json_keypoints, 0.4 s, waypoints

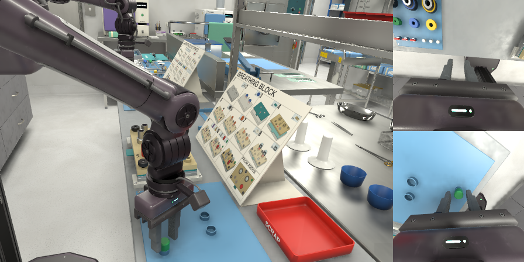R 381 -403 889, 0 0 -100, -84 -55 0, 36. L 368 387 1021, 0 0 -100, 0 -100 0, 27. Base. Camera 297 -837 1321, 27 87 -40, 96 -28 6
{"right": {"points": [381.3, -402.5, 1009.2, 404.3, -387.4, 889.1, 357.6, -418.0, 889.2]}, "left": {"points": [367.5, 387.3, 1141.3, 368.0, 364.0, 1021.2, 367.9, 410.9, 1021.3]}, "base": [0.0, 0.0, 0.000]}

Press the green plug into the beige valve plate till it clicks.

{"right": {"points": [381.0, -403.1, 1001.4, 404.2, -388.1, 881.4, 357.5, -418.7, 881.5]}, "left": {"points": [367.4, 387.6, 1141.2, 367.9, 364.2, 1021.2, 367.8, 411.0, 1021.3]}}
